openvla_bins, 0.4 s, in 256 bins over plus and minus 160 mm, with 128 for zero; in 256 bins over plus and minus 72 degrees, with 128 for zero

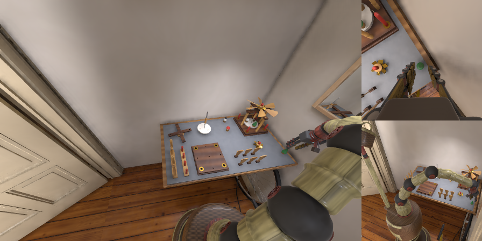R 767 176 820, 10 50 86, 93 26 -26, 39. Base. Camera 829, 0 -69 -72

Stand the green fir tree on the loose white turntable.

124 138 143 128 128 128 76 128 128 128
